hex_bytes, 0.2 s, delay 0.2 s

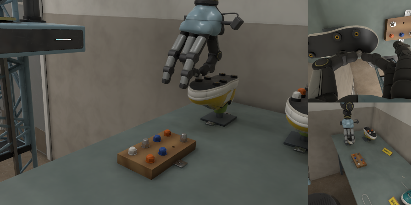R 129 129 692, 1 100 1, -74 1 -68, 7, tips 0 -17 158, 30 95 176, 0 14 160, -30 94 177. Camera 1083, 2 30 96, 100 -6 0

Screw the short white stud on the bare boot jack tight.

80E80380081A808CD1FFF800800800800800800800800800800800800
